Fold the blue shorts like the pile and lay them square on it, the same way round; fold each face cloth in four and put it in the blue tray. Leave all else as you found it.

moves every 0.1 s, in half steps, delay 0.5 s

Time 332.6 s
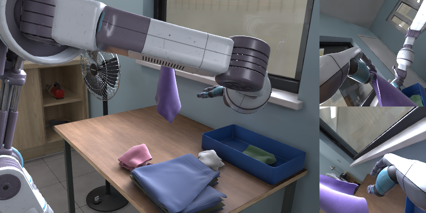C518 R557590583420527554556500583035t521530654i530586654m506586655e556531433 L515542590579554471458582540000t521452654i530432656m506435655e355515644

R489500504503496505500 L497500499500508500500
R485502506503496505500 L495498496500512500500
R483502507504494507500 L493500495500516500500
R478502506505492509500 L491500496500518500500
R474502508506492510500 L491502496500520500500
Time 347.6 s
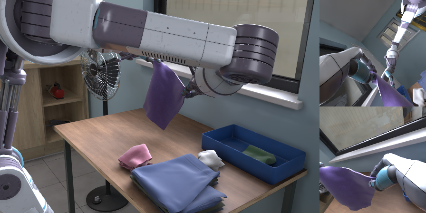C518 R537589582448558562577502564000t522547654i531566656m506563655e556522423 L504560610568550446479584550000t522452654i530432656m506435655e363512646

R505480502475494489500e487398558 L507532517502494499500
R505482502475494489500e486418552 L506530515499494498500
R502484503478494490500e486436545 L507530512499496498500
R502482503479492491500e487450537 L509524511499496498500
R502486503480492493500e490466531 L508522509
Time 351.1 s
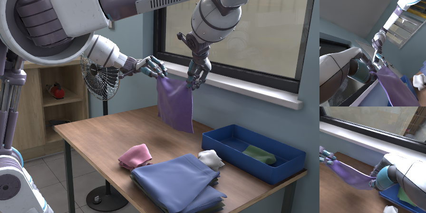C518 R541579580465592518571514569000t521547654i531566656m506563655e553473450 L509580621575547453477585547000t522452654i530432656m506435655e370523645

hold
hold
hold
hold
hold
hold
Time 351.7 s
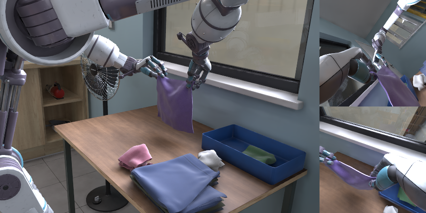C518 R541579580465592518571514569000t521547654i531566656m506563655e553473450 L509580621575547453477585547000t522452654i530432656m506435655e370523645

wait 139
R499506498e502508499 L498508501
R499514498e508526493 L496516500
R498522497498500501500e513544486 L493526499
R494528494e515556482 L492534498
R492532493e514558480 L493534495502498499500
R487538489e510548485 L488540491
R483538487 L484538488
R481532488 L481534488
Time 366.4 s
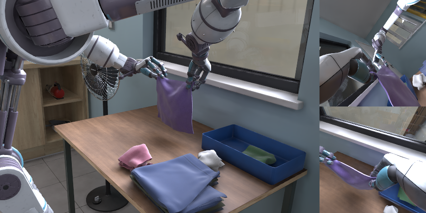C518 R541580580465592518571514569000t521547654i531566656m506563655e554475449 L508581621575547453477585547000t522452654i530432656m506435655e370523645

R479536484502500499500 L477536483
R477536483502500496500 L477534483501500502500e493504499
R475532480502502495500 L477530483504500502500
R472530479503502494500 L476528482505500504500
R470526480505502493500e503534485 L473526481505500504500
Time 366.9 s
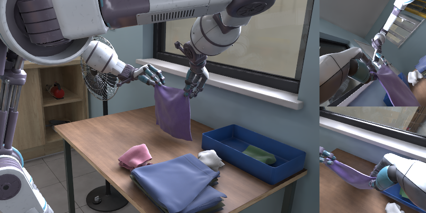C518 R538589577465592517571515569000t521547654i531566656m506563655e557487446 L506591619575547454477585548000t522452654i530432656m506435655e370527644

R469526478503504494500e503532485 L472526479505500504500
R469524478503504494500e501534486 L471524477505500504500
R469526478503502494500e503536485 L471524477505500504500
R468524477503502494500e501536486 L472522479505500504500
R468524477503502494500e501536486 L471524477
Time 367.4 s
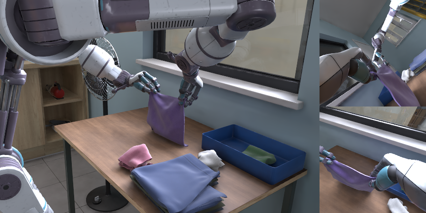C518 R532598573468593519572511568000t521547654i531566656m506563655e558496443 L500600615575549455475583549000t522452654i530432656m506435655e367529644

R469522478504502495500e500532488 L472520479504502502500
R469526478502502496500 L469524478
R469524478 L470524480501500502500
R469522478 L470522480
R469524478 L469522478
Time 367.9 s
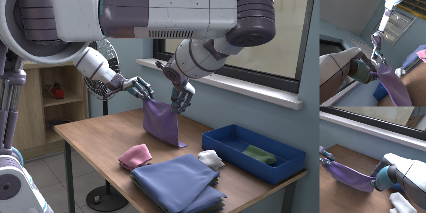C518 R524605567474594523575504566000t521547654i531566656m506563655e559506439 L492607609573553457472580553000t522452654i530432656m506435655e361529643

R468524477e497520495 L469524478
R471522477e497518495 L469522478
R471520477e497520495 L471520477
R471522477e499524494 L471522477
R474516483e497520495 L476516482
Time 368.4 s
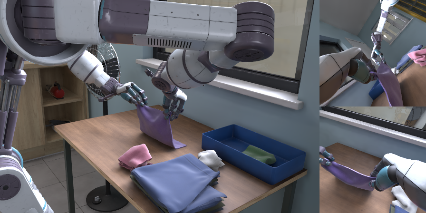C518 R517610562478594525576500565000t521547654i531566656m506563655e558514436 L484612604572555458471579554000t522452654i530432656m506435655e356530642

R479512487e498514497 L480512486
R485510490 L484510488
R491508492
L497500499
hold
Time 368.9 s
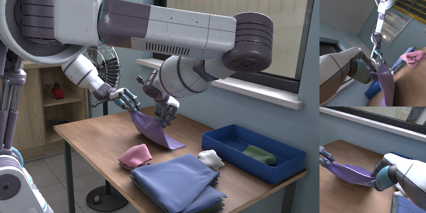C518 R509616556477594525576501565000t521547654i531566656m506563655e558520435 L476618598572555458471579554000t522452654i530432656m506435655e352532641

hold
hold
hold
hold
hold
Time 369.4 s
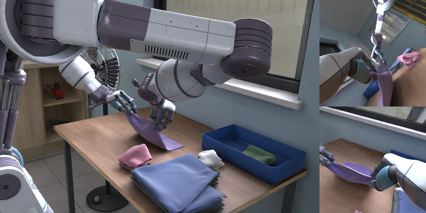C518 R505618553477594525576500565000t521547654i531566656m506563655e557522434 L473620595572555458471579554000t522452654i530432656m506435655e350533641

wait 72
R501500502 L501502502
R505502504498500501500 L504502502
R509506508497498502500 L507504505501500502500
R514508513496498505500 L509506508500502504500
R518510515494498506500 L513506511501502506500
R522510518494500506500e502482520 L517508513501502506500
R525510520492500507500e502478524 L520510514500502509500
R524512521493498508500e503480526 L518512515500502509500
